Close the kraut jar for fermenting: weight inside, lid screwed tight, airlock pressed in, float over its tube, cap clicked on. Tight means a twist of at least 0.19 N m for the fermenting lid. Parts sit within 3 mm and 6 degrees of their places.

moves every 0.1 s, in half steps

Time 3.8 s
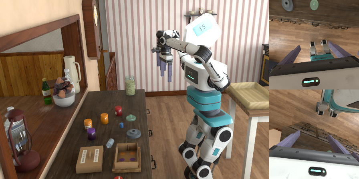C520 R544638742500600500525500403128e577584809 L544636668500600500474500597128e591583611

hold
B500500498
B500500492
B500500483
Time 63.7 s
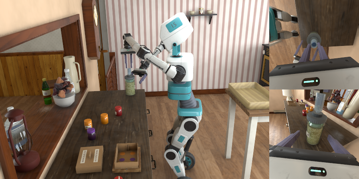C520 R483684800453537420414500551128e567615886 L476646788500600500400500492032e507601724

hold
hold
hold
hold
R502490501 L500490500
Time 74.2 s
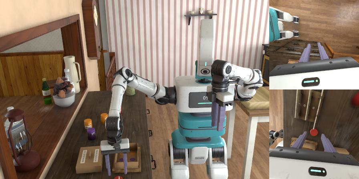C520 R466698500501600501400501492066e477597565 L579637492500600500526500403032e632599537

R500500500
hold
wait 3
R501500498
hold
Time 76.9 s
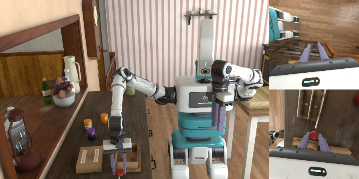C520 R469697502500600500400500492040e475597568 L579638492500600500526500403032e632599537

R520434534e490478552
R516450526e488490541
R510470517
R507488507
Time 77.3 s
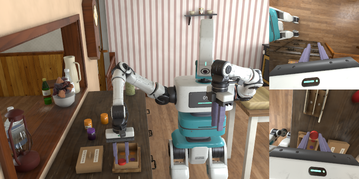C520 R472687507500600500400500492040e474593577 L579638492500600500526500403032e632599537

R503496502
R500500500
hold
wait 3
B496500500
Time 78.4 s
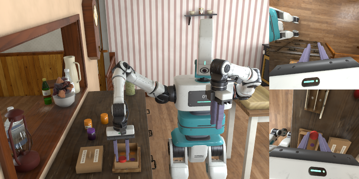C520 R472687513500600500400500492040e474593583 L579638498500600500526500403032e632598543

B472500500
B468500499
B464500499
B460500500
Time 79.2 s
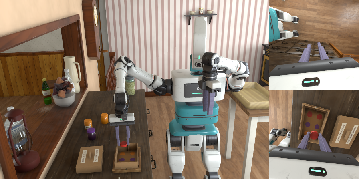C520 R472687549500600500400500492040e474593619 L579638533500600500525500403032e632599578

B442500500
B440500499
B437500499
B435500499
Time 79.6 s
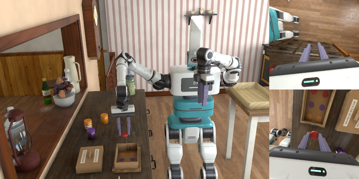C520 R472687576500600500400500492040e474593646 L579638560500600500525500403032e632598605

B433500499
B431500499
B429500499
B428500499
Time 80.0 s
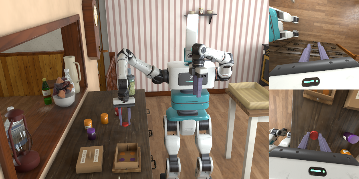C520 R472687607500600500400500492040e474593677 L579638591500600500525500403032e633599636

B428500499
B428500499
B427500499
B427500500
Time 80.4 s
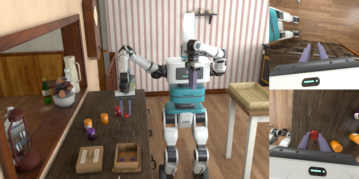C520 R473687640500600500400500493040e475593710 L579638624500600500525500403032e633598668

B428500500
B429500499
B429500499
B431500499
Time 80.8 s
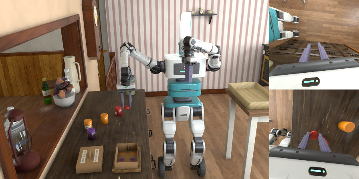C520 R473687672500600500400500493040e475593742 L580638656500600500524500403032e633598700

B433501499
B434501499
B436500499
B439500499
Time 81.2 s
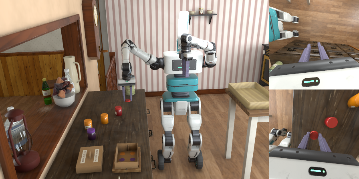C520 R474687702500600500400500493040e476593772 L580637686500600500524500403032e634598730

B442500499
B445500500
B449500500
B452500499
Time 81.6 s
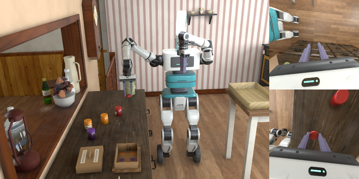C520 R474687728500600500400500493040e477593797 L581637711500600500524500403032e635598755

B455500499
B459500500
B464500500
B468500499
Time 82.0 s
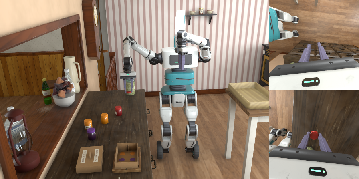C520 R474687746500600500400500493040e477593816 L581637729500600500524500403032e635598773

B472500499
B476500500
B481500500
B485500500
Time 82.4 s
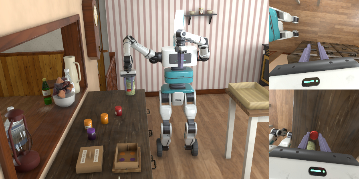C520 R475687757500600500400500494040e477593827 L581637740500600500524500403032e635598784

B490500500
B495500500
hold
hold
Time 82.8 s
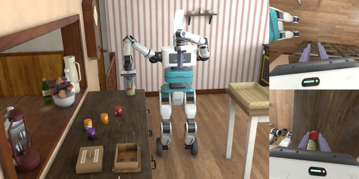C520 R475687760500600500400500494040e477593830 L581637743500600500524500403032e635598787

hold
hold
R500482500
R499460502
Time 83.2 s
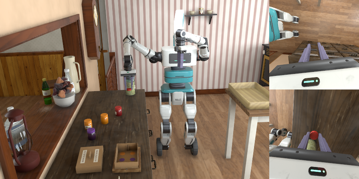C520 R474686760500600500400500494040e478593830 L581637743500600500524500403032e635598787

R501428506
R501402508e502488528
R502386514e502488531
R501380523e502488531
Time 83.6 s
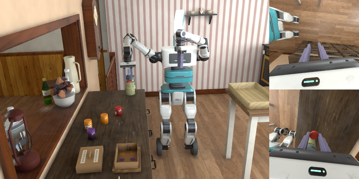C520 R475666762500600500400500494040e479589837 L581638743500600500524500403032e635599787

R503382537e500488537
R503392551e505486545
R503418571
R505446585
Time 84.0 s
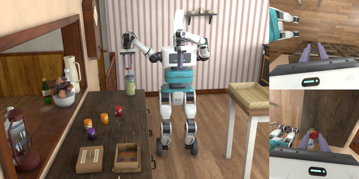C520 R475642773500600499400500494040e479587848 L581638743500600500524500403032e635599787

R504484580e493506571
R503514564e494510560
R502522538e495510538
R501518516e497508515
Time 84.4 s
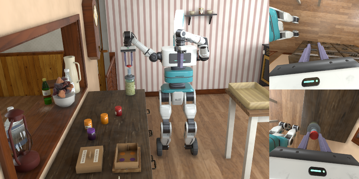C520 R476642787500600499400500494040e477589861 L581637743500600500524500403032e635598787

hold
R500502500
R500500500
hold
hold
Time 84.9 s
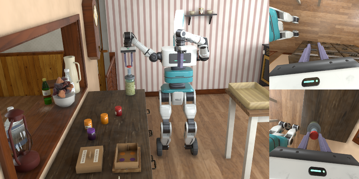C520 R476643788500600500400500494040e477589861 L581637743500600500524500403032e635599787

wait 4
R499500502
hold
hold
hold
R500504500
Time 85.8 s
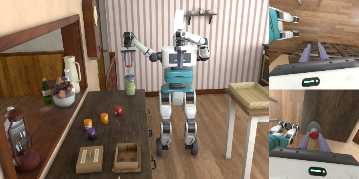C520 R476643788500600500400500494040e477590862 L581637743500600500524500403032e635599787

R500510500
R500518500
R501522498
R501516498
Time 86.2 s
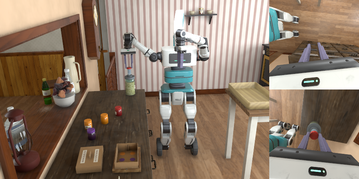C520 R476647788500600500400500494040e476591862 L581637743500600500524500403032e635599787

R500510500
hold
R500502500
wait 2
R500506500
R500510500
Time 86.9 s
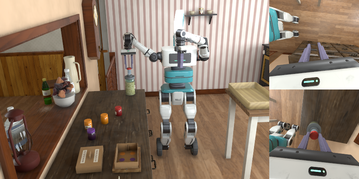C520 R476648788499600500400499494040e476591862 L581637743500600500524500403032e635599787

R500520500
R500528500
R498532499
R497534500
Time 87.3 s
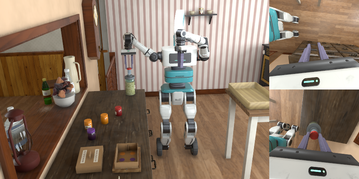C520 R476648788499600499400499494040e475592862 L582637743500600500524500403032e635598787

hold
R497534500502500497500
hold
hold
R499528502
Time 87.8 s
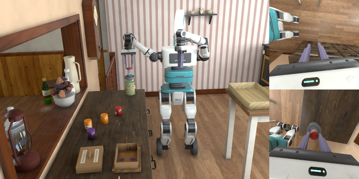C520 R476648788499600498400499494040e475592863 L582637743500600500524500403032e635599787

R499522502
R499514502
R500506500
R500500500
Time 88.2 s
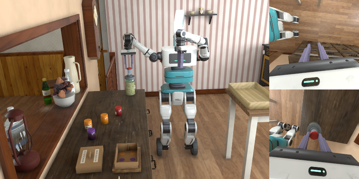C520 R476648788500600499400500494040e475592862 L581638743500600500524500403032e635599787

R499496502
hold
R500494500
hold
hold
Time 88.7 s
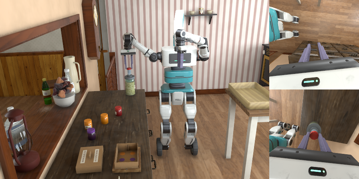C520 R476648788500600500400500494040e475592862 L581637743500600500524500403032e635599787

R500494500500500500527
hold
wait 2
R502496501
hold
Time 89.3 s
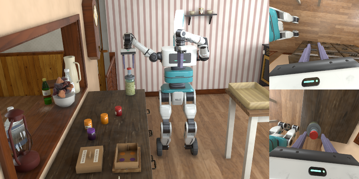C520 R476647788500600499400500494067e476591862 L581637743500600500524500403032e635598787

R500502500
R500492500
R496482502
R484472506
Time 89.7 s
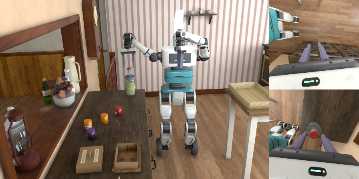C520 R476645788500600500400500494067e476591862 L581637743500600500524500403032e635599787

R470462508
R452458512
R434458517
R428466517
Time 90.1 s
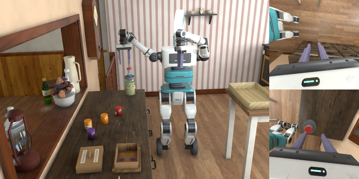C520 R465636790500600499400500494067e476591862 L581637743500600500524500403032e635599787

R434476517
R452484512
R471490509
R487496505
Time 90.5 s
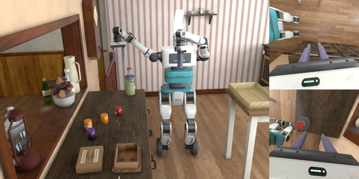C520 R454632793500600499400500494067e475591861 L581637743500600500524500403032e635599787

hold
hold
hold
hold
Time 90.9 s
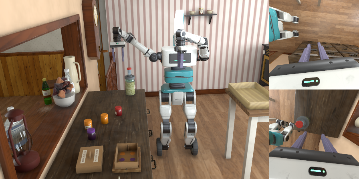C520 R454632793500600500400500494067e475591861 L581637743500600500524500403032e635599787

hold
hold
hold
hold
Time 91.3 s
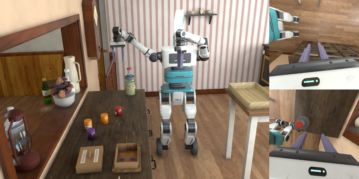C520 R454632793500600500400500494067e475591861 L581637743500600500524500403032e635599787

done
